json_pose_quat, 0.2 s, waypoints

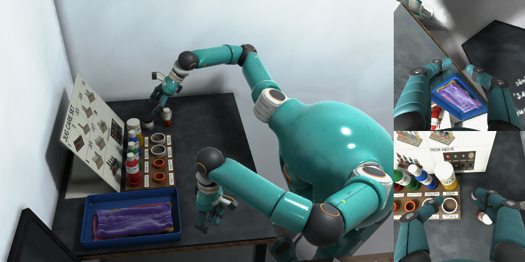R 424 -546 156, 55 -21 -81, -36 -93 0, 60, tips 0 -39 146, 12 38 147, -12 38 147. L 523 77 164, 1 0 -100, 88 48 0, 24, tips 0 21 145, 12 -20 146, -12 -21 146. Base. Camera 900 772 1110, -35 -71 -61, -89 46 -3
{"right": {"position": [0.424, -0.546, 0.156], "rotation": [0.055, 0.934, -0.176, 0.306], "gripper": 0.060, "thumb": [0.000, -0.039, 0.146], "index": [0.012, 0.038, 0.147], "middle": [-0.012, 0.038, 0.147]}, "left": {"position": [0.523, 0.077, 0.164], "rotation": [0.003, 0.511, 0.860, 0.000], "gripper": 0.024, "thumb": [0.000, 0.021, 0.145], "index": [0.012, -0.020, 0.146], "middle": [-0.012, -0.021, 0.146]}, "base": [0.000, 0.000, 0.000]}

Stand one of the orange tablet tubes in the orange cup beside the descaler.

{"right": {"position": [0.403, -0.559, 0.156], "rotation": [0.045, 0.949, -0.177, 0.256], "middle": [-0.012, 0.039, 0.147]}, "left": {"gripper": 0.025, "thumb": [0.000, 0.022, 0.146], "middle": [-0.012, -0.021, 0.147]}}
